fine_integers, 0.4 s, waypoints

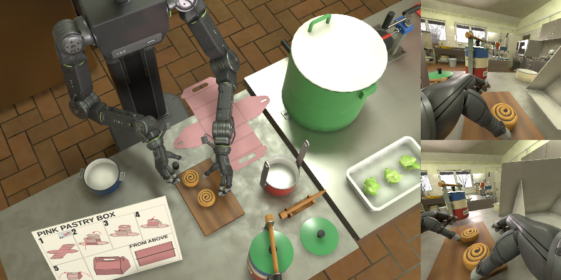R 553 -38 79, 55 55 -63, 80 -56 21, 81, tips 13 -10 103, 18 89 104, 3 90 105, -11 90 102, -24 88 86. L 660 46 78, 31 -71 -63, -95 -23 -21, 81, tips 13 10 103, 18 -89 104, 3 -90 105, -11 -90 102, -24 -88 86. Base. Camera 1189 -198 1628, -40 18 -90, 43 90 -1
55291,-3846,7853,-22907,-13404,-12213,8060,1258,-1040,10328,1774,8901,10426,332,8963,10527,-1054,8993,10217,-2364,8787,8574,66039,4619,7831,19183,-16722,10971,8060,1266,1032,10331,1774,-8901,10426,332,-8950,10525,-1055,-9013,10209,-2364,-8787,8574,0,0,0

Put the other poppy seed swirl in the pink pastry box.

58386,-814,3411,-22905,-13403,-12211,8060,1252,-1034,10330,1776,8898,10428,330,8961,10528,-1056,8989,10218,-2365,8784,8576,67836,807,3368,19180,-16725,10971,8060,1262,1028,10332,1775,-8898,10428,332,-8947,10526,-1057,-9014,10208,-2365,-8785,8575,-19,12,-1
